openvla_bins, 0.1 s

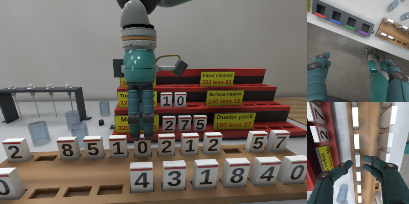R -22 52 277, 1 96 27, 6 27 -96, 24, tips 0 -21 146, 12 20 147, -12 20 147. L -390 -85 2, 0 95 31, 93 -11 34, 126, tips 0 75 145, 12 -74 147, -12 -74 147. Base. Head -21 18. Camera 215, 0 -95 -31

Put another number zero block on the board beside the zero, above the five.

128 132 129 128 129 129 27 128 128 128 128 128 128 128 128 128 128 128 128 128 128 128 255 128 128 128 128 128 128 128 128 128 128 128 128 128 128
